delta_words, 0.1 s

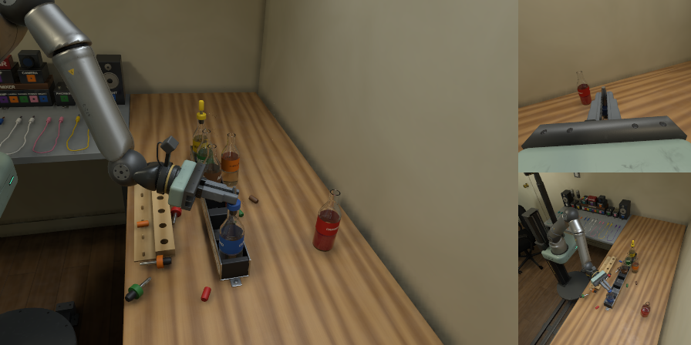R -18 453 619, 98 17 -9, -9 0 -100, 8. Base. Camera 655, 5 53 85, 100 -9 0

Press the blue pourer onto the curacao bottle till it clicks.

R down 19 tipleft 2 close 8 B500500500
